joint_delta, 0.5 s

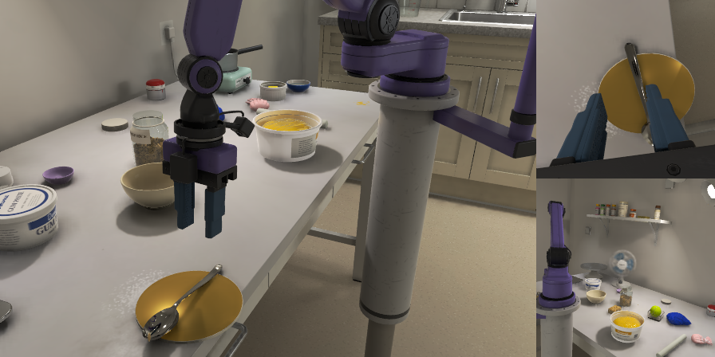R joints -13 -4 42 121 10 12 -33, 453 138 97, 8 6 -99, -64 77 0, 40. Camera 573 745 462, -32 -84 -43, -94 35 0

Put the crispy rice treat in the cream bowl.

R534581373588428551640511
